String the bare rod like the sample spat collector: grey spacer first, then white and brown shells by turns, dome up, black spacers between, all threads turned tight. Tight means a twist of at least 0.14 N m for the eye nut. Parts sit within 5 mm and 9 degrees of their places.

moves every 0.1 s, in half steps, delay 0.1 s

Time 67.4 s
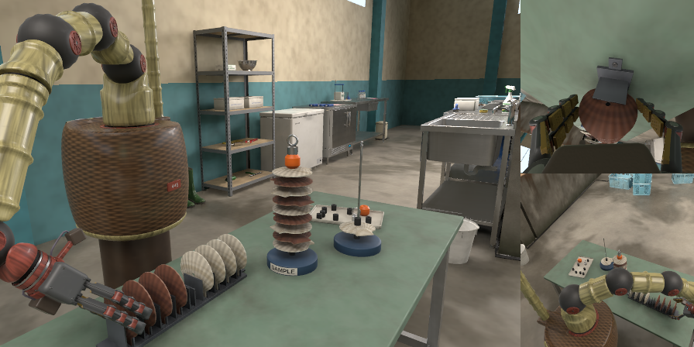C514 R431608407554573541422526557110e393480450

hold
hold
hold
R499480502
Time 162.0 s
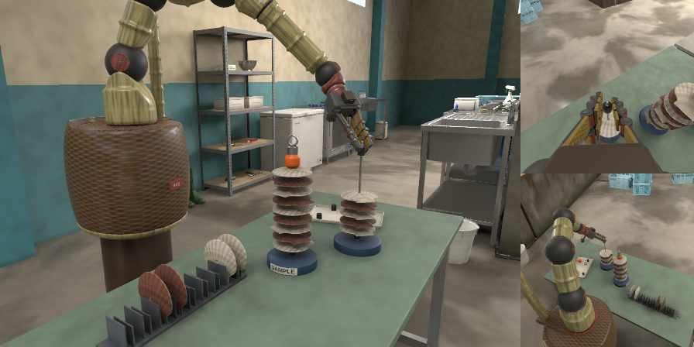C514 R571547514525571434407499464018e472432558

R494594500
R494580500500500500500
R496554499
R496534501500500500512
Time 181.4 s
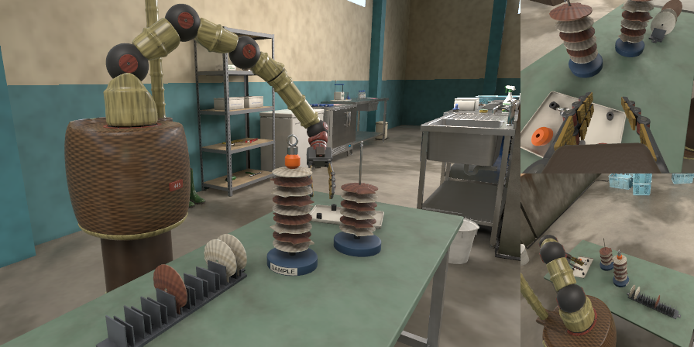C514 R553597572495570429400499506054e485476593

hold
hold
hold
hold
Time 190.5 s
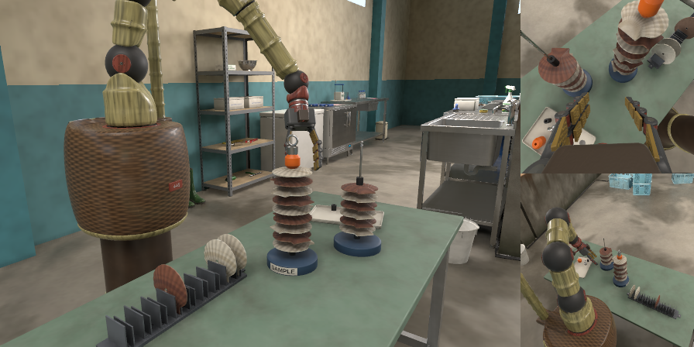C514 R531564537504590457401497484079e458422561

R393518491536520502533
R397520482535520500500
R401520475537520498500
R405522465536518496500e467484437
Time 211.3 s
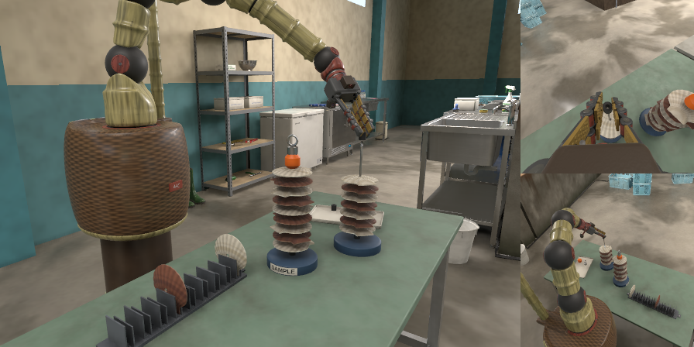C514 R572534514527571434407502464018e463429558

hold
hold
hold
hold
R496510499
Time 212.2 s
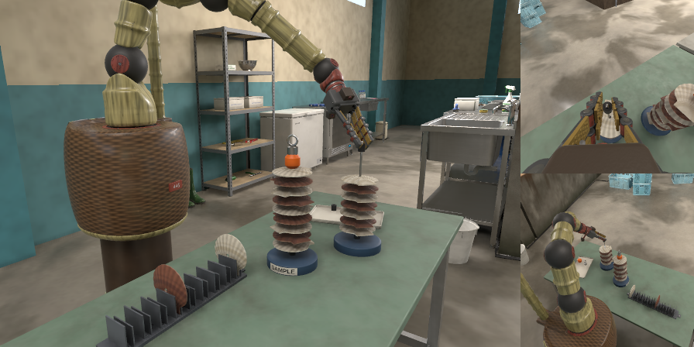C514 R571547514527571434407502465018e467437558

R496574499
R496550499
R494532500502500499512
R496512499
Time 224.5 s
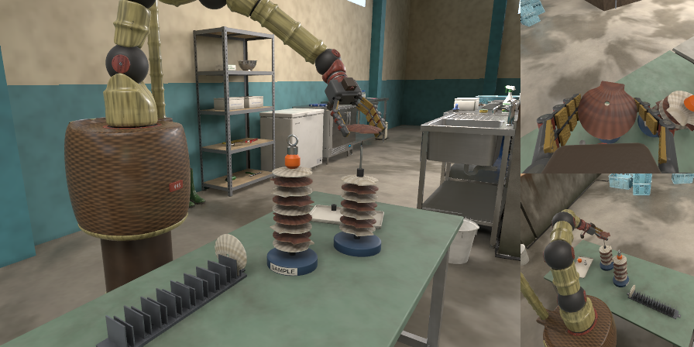C514 R572535513525570434407499464103e463432558

hold
hold
hold
hold
R496496499
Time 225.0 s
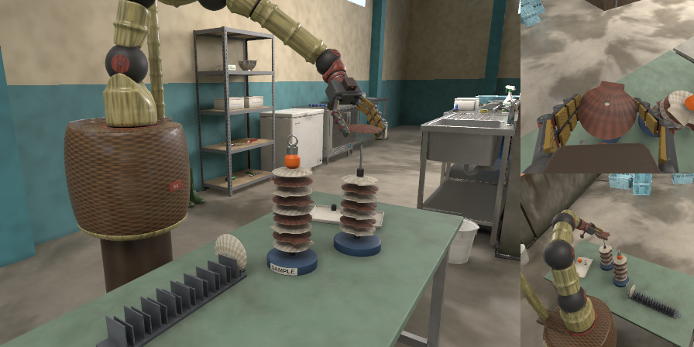C514 R572535513525571434407500464103e463433558

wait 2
R495496497
R494496495
hold
R495496497
hold
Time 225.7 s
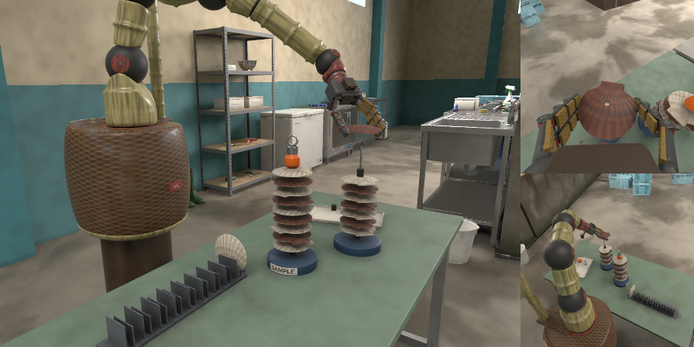C514 R572535513525571434407500464103e463433558

hold
R498512499
R498528499
R496544499
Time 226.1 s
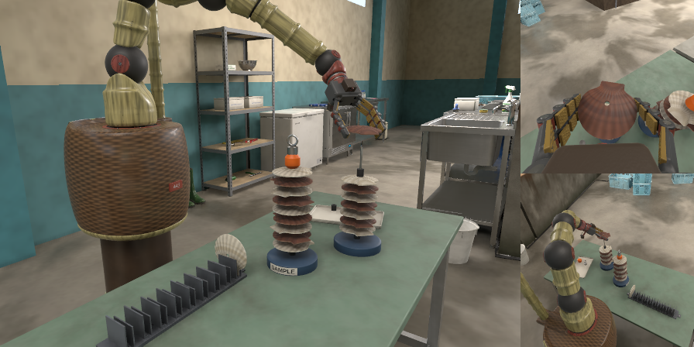C514 R572537513525571434407500464103e463433558

R496544499
R496536499
R496520499
R496506499
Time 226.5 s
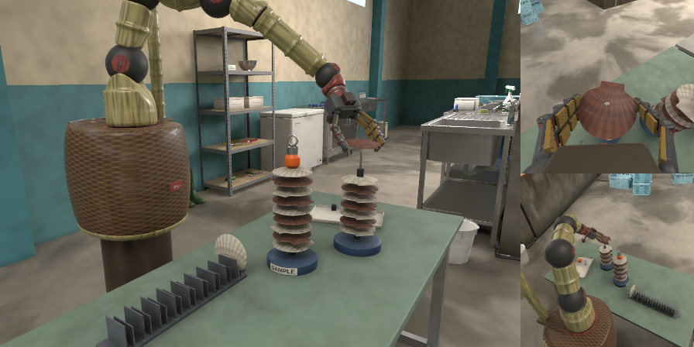C514 R572546513525570434407499464103e466438558

R496500499
hold
hold
R498508499
R496522499
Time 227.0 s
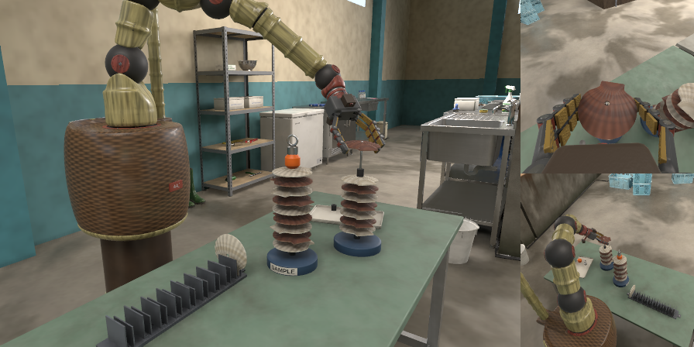C514 R572547513525571434407500464103e466439558

R496546499
R498562501
R496566501
R496554501
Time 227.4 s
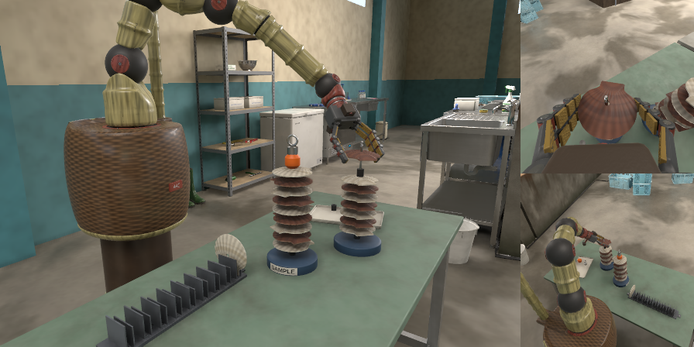C514 R572556512525571434407499464103e469444558

R496534499
R496520499500500500514
R496508499
hold
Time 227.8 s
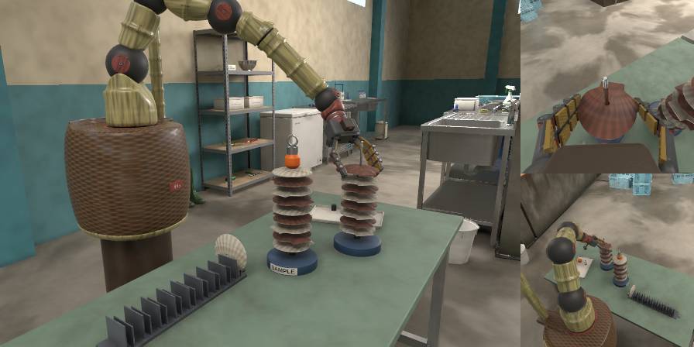C514 R572565513525570433407499464103e471450558

hold
hold
hold
R498496499
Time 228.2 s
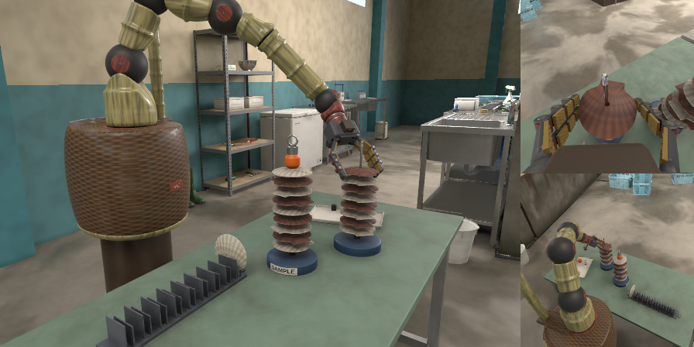C514 R572566513525570434407499464111e472451558

hold
hold
hold
R491488513
R486476529
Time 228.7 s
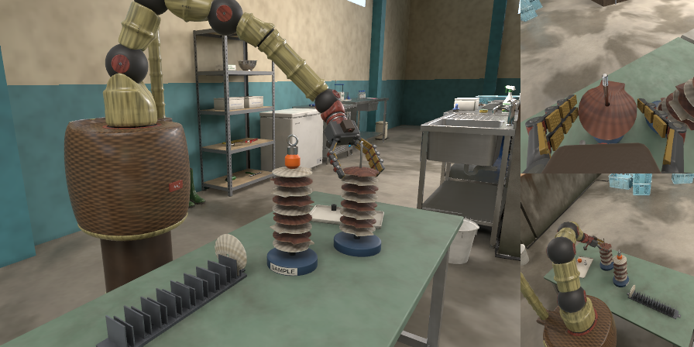C514 R572566513525570434407499464117e472451558

R476460555
R467450574
R472450581503496503500
R481462576504490507460
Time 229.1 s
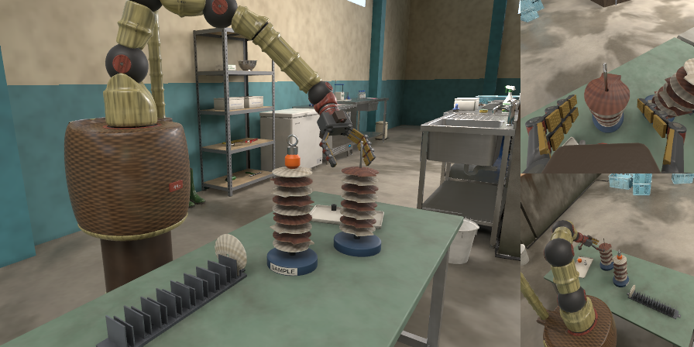C514 R567558525526570434407499464117e467445562

R496486557506480513460
R509506539507474517460
R519514528510470520500
R520520527510468520500
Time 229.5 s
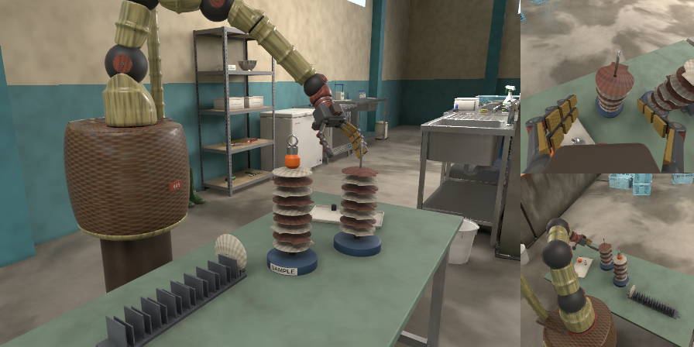C514 R567556536528575440414492450116e465440566

R519520528509466518460
R517520528511466518460
R514518527513464515460
R512520526513464515460
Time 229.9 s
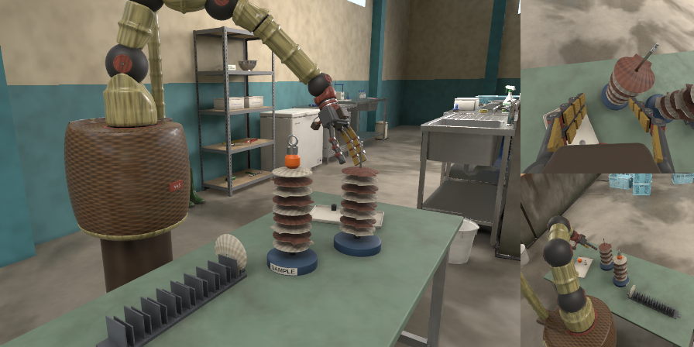C514 R572562543530584454432485428080e469438565

R510520526512464513460
R508522529514464511460
R507520531515464508500
R506520529515464508500
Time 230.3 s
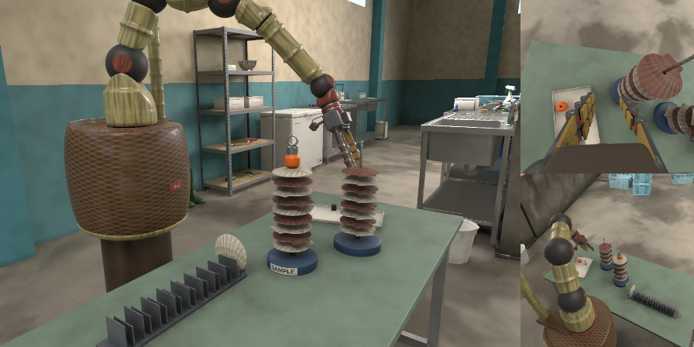C514 R574566548532589468451486414048e471437564

R504520528514464506500
R503520530514462504500
R499522532516462504500
R499522532515462502500e524508483
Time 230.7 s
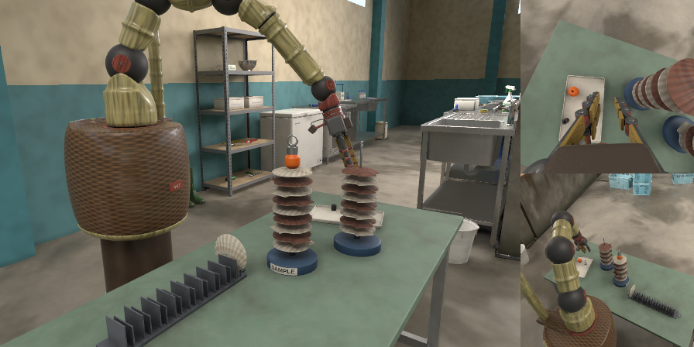C514 R575571554534593485476493403031e474436561

R498522530515462500500e520516482
R498520530515462500500e516520485
R494522531514462498500
R496520530515462496500
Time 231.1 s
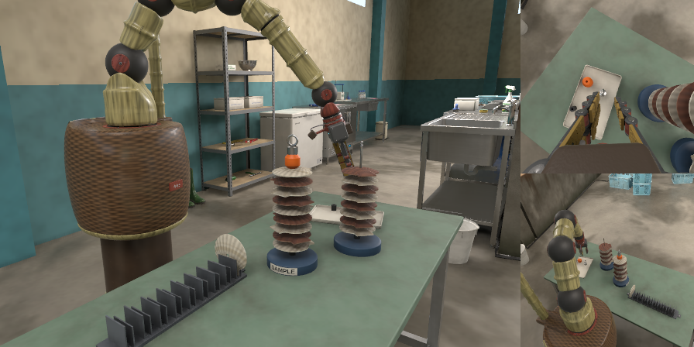C514 R576577561534594503502502400031e477436558

R495520533515462494500
R495518533516462491500
R491522534514462492500
R491522534514462490500
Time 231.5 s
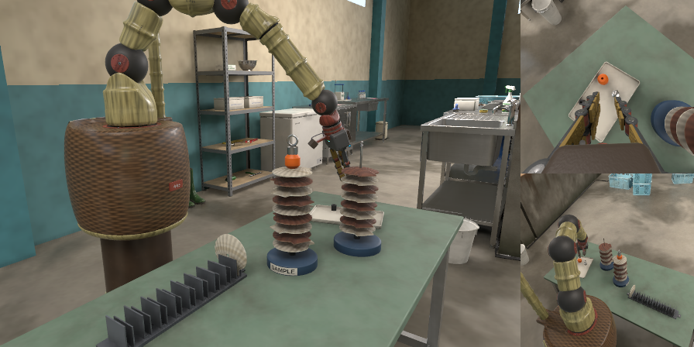C514 R575582567535591521528511405031e476443555

R490522536513462488500
R489522534513462486500
R487522533512464484500
R487522533512464484500
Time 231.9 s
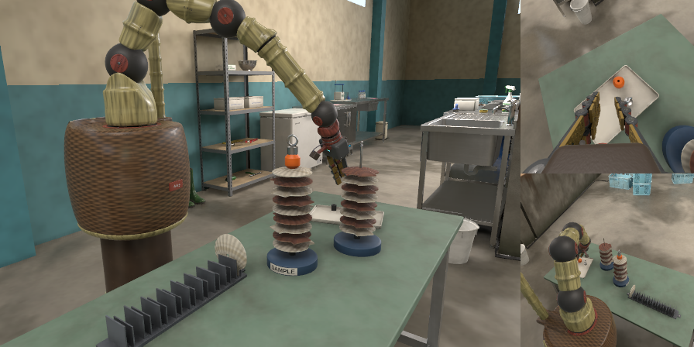C514 R574587574534586538553515417031e474453553

R485522536510464483500
R486522537509464481500
R484526538506466479500
R485524536506466477500
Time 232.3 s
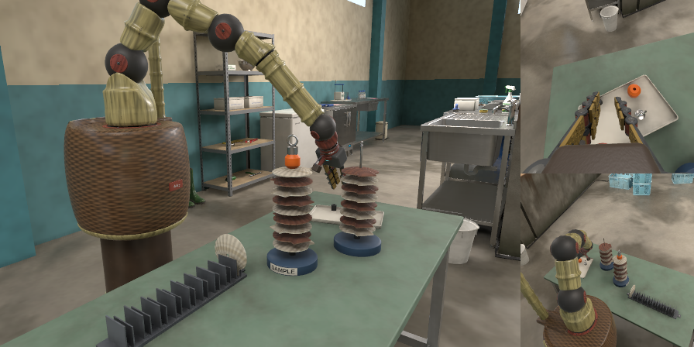C514 R572592581533579552574512434031e472464551

R485524534506468477500
R484520532506470477500
R486516525503476482500
R490508517503484489500
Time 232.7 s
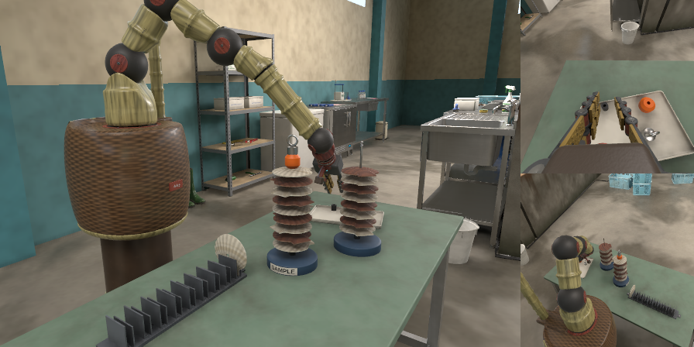C514 R569598589532572562589501454031e471476551

R496500507
hold
hold
hold
hold
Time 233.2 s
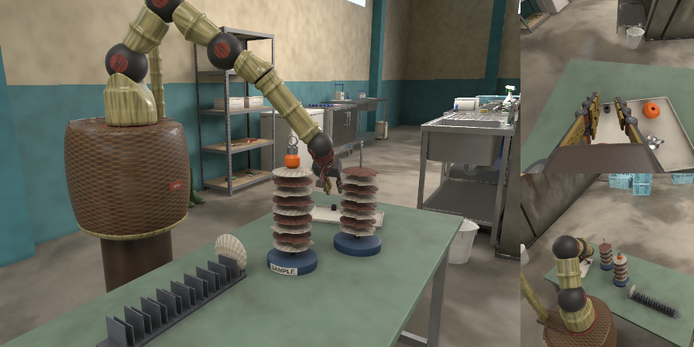C514 R569599590531570564590500456031e471477551

R497506503
R498518509
R501536516
R504548520
R502554514
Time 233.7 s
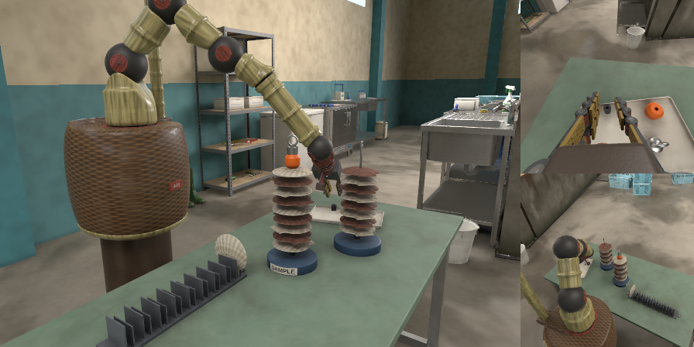C514 R569603592531570564590500456031e472481552

R500546506499500498500
R498530501
R496518499
R496508499e513514500
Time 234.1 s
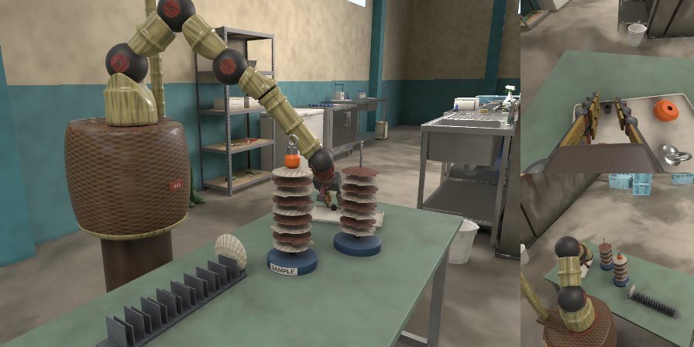C514 R570614594531570564590500457031e474490553

R498500499
hold
R496498499500500500479
hold
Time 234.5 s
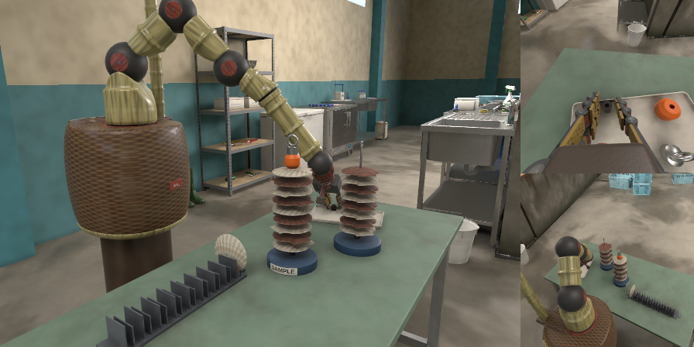C514 R570615594531570564590499457031e475490553

hold
hold
hold
hold
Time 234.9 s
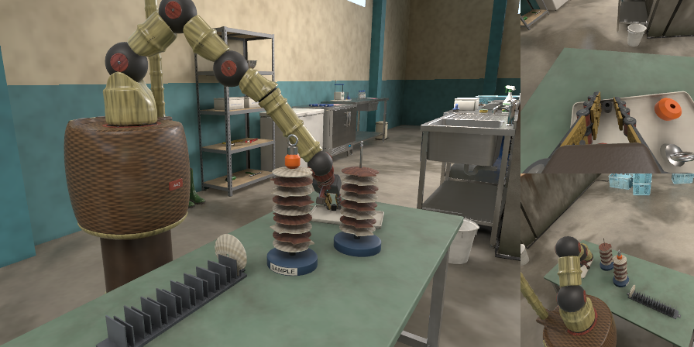C514 R570615594531570564590499457024e475490553

hold
hold
hold
hold
R498478499
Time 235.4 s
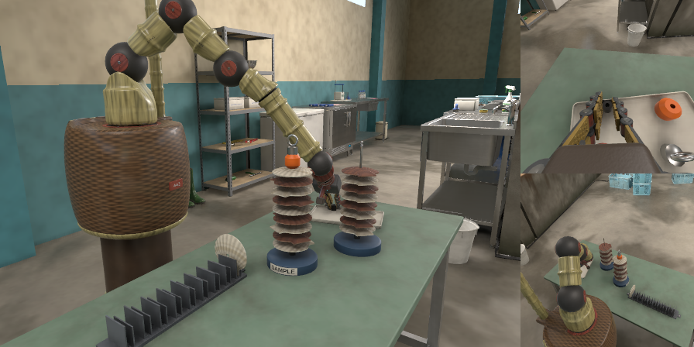C514 R570615594531570564590499457019e475490553

R498458499
R499424496499502502500
R498402494499506504500
R502398485498514509500
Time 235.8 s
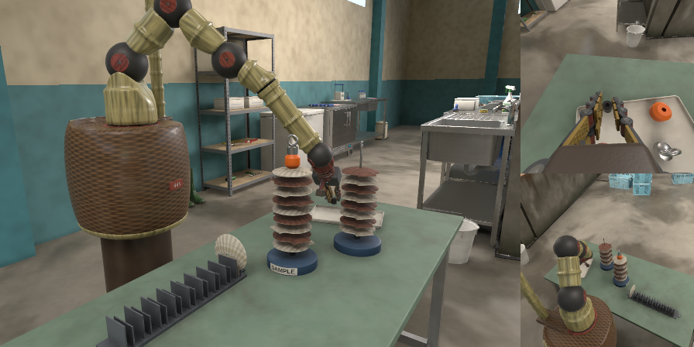C514 R570602593532571563589500454019e472479553

R503414474498522515500
R507428467497530520500
R508438462495534520500
R508442462495536520500
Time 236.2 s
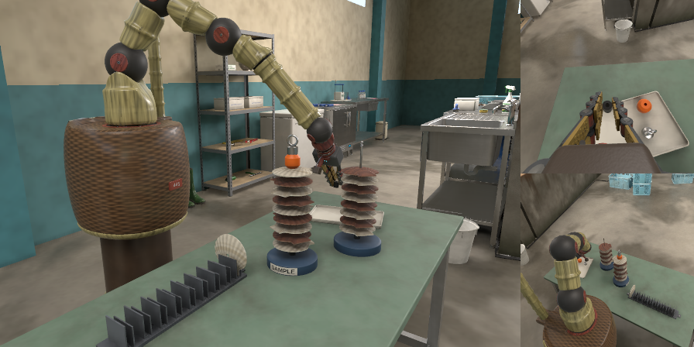C514 R571589588535575556580507441019e470466553

R506444463493536519500
R506444463492536517500
R504446463492536515500
R504448463492538515500
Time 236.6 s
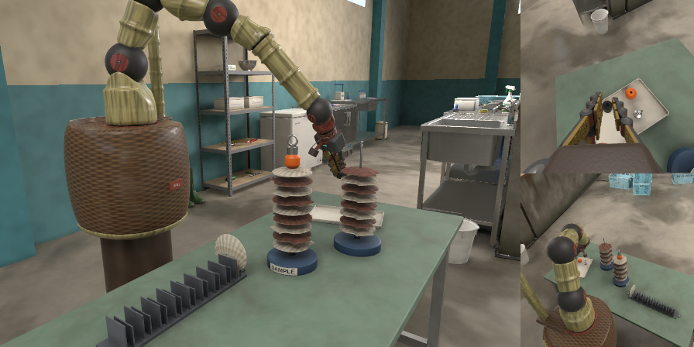C514 R573579581538582543561513422019e469452554

R505448465489538514500
R505450465489538512500
R503450466489538512500
R503452466488538510500
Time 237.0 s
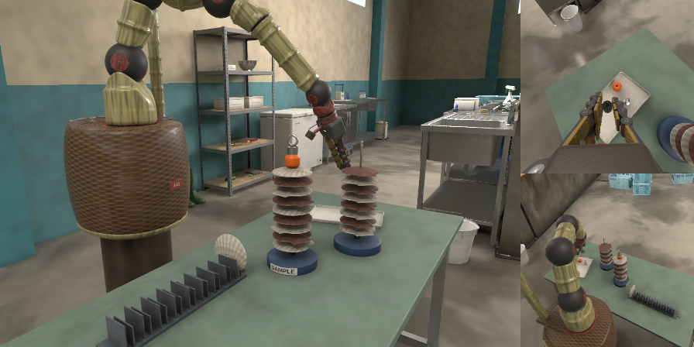C514 R574569574540588528538512408019e468439555

R502452464488540508500
R500454465487540506500
R501454466489540505500
R501456466488538503500
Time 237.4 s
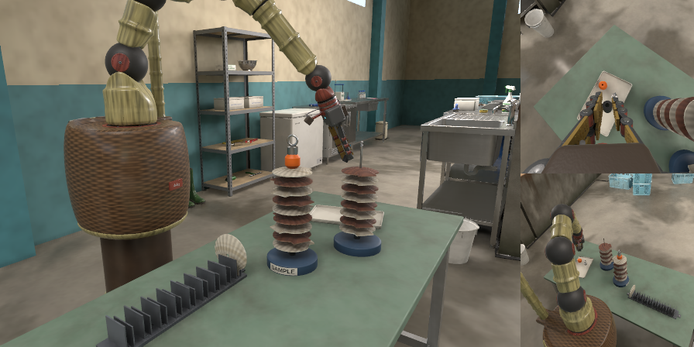C514 R575560567540591509511505401019e470425558

R500456465488538503500
R500456465488540501500
R500454465487540500500
R500456463486540496500
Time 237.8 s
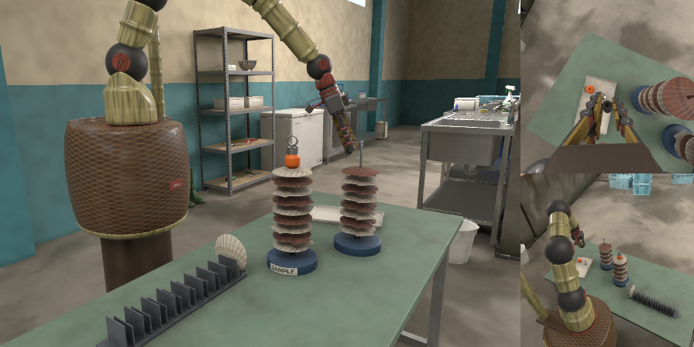C514 R575551559539592490480497402019e468418561

R500456463486540496500
R497460461486540494500
R497460461486540494500
R497460461487540491500
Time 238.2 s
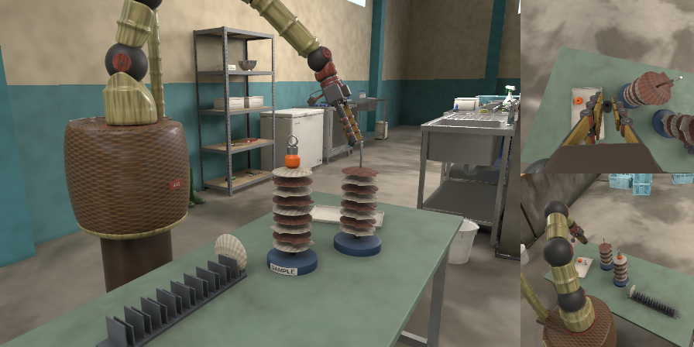C514 R575544552537589473457491410019e466418563

R497460461489538491500
R493462460488538489500
R490466457488538487500
R490466457487538485500
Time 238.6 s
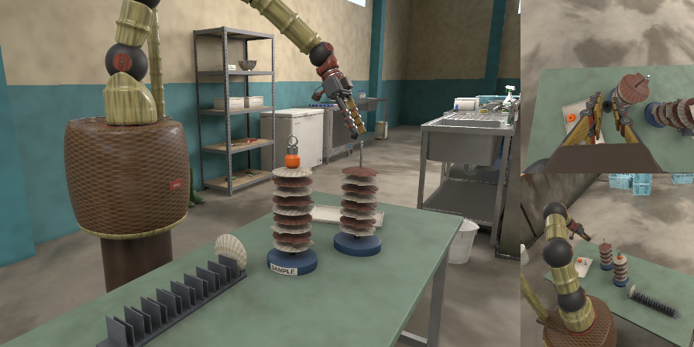C514 R575536543533583455432489428019e464419565

R487468456489536484500
R487470456491536484500
R485472454491536484500
R485476448491534484500
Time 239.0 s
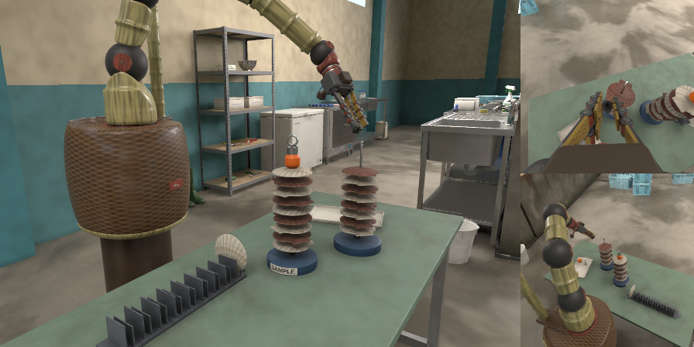C514 R573531535530577444416493446019e464420565

R487482439489530484500
R489494428492522488500e513526482
R492504423496512493500
R492510436
